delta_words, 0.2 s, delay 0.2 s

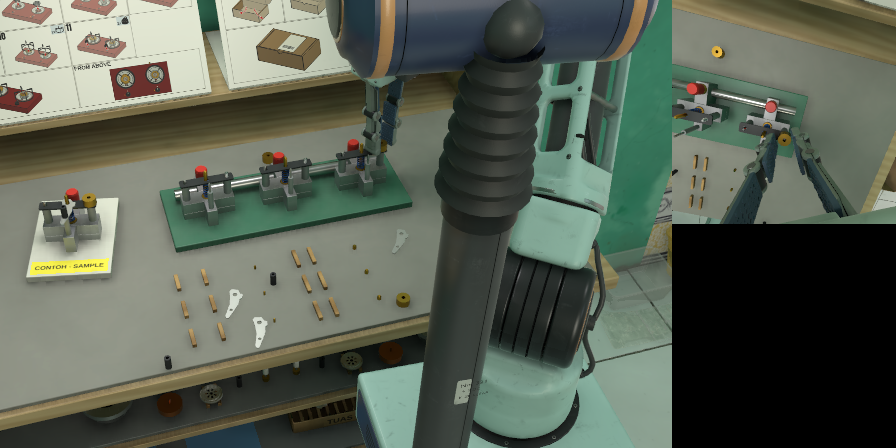R 92 873 1192, 0 100 0, 69 0 72, 25. Camera 979, 2 66 75, 100 -2 0

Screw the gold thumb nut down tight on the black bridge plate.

R right 0 ccw 54
